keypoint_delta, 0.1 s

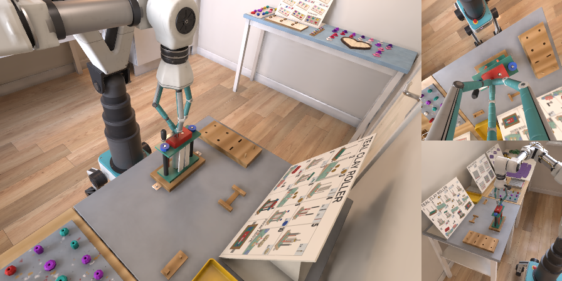R -54 446 504, 1 100 0, 99 -1 -16, 0, tips 0 -4 199, 5 3 199, -4 4 199. Base. Camera 637, 7 69 72, 100 -10 0

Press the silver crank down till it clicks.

R500515499449499510545499493t500527487i466480480m534479480 B500500500
